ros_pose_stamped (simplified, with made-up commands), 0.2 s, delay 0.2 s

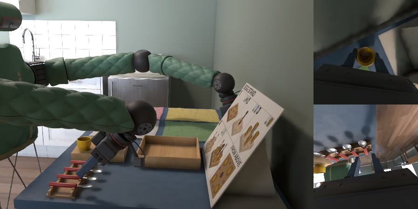R 636 -376 75, -70 -8 -71, 11 -99 0, 34. L 1062 140 52, 36 -21 -91, -51 -86 0, 49. Base. Camera 976 -1058 419, -20 95 -22, 98 21 2
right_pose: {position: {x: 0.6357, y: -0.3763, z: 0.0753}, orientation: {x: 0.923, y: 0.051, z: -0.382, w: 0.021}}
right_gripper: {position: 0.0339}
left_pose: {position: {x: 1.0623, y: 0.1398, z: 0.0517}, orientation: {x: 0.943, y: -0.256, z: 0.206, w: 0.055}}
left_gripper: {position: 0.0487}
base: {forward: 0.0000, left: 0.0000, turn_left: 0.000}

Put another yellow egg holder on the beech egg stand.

right_pose: {position: {x: 0.6353, y: -0.3763, z: 0.0756}, orientation: {x: 0.923, y: 0.051, z: -0.381, w: 0.021}}
left_pose: {position: {x: 1.0426, y: 0.1423, z: 0.1055}, orientation: {x: 0.941, y: -0.262, z: 0.208, w: 0.056}}
left_gripper: {position: 0.0427}
base: {forward: 0.0000, left: 0.0002, turn_left: 0.000}
